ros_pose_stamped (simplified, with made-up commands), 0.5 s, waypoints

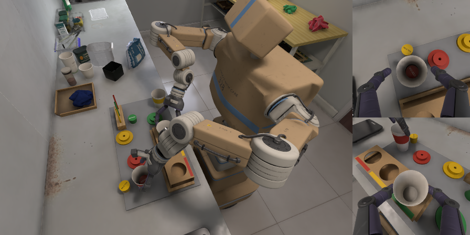R 410 19 936, 52 46 -72, 63 -77 -3, 61, tips 0 -40 146, 0 37 147. L 552 201 953, 48 -13 -87, -26 -96 0, 87, tips 0 52 146, 0 -52 146. Base. Camera 531 510 1614, -21 -60 -77, -94 33 0
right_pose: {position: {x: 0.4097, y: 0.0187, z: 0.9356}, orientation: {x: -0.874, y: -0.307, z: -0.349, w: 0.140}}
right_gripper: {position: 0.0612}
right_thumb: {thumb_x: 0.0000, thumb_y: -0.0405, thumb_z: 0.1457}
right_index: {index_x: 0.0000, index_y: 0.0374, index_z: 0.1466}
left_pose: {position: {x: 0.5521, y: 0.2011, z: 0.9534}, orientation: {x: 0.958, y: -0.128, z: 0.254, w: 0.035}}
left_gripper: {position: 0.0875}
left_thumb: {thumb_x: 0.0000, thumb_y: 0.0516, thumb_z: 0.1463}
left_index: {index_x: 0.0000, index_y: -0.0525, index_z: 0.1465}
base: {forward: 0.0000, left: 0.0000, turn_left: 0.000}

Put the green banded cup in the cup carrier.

right_pose: {position: {x: 0.4095, y: 0.0193, z: 0.9426}, orientation: {x: -0.875, y: -0.307, z: -0.349, w: 0.140}}
right_gripper: {position: 0.0949}
right_thumb: {thumb_x: 0.0000, thumb_y: -0.0564, thumb_z: 0.1457}
right_index: {index_x: 0.0000, index_y: 0.0551, index_z: 0.1467}
left_pose: {position: {x: 0.5522, y: 0.2042, z: 0.9303}, orientation: {x: 0.957, y: -0.131, z: 0.257, w: 0.037}}
left_gripper: {position: 0.0800}
left_thumb: {thumb_x: 0.0000, thumb_y: 0.0531, thumb_z: 0.1462}
left_index: {index_x: 0.0000, index_y: -0.0433, index_z: 0.1465}
